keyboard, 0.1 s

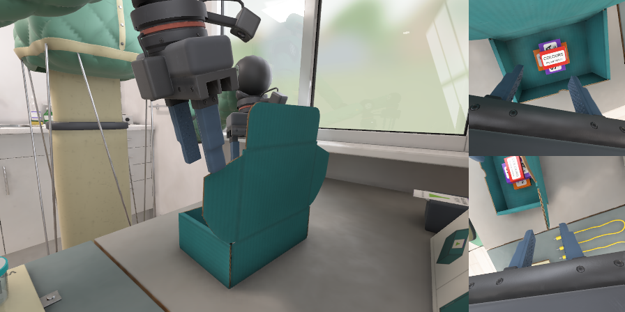R -37 47 268, 18 96 23, 68 5 -73, 39. L 46 114 473, 4 97 -24, -96 -3 -28, 72. Base. Camera 1004, 0 17 99, 100 -2 0

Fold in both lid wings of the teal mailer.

L> d10 r6 w13 e4 x4
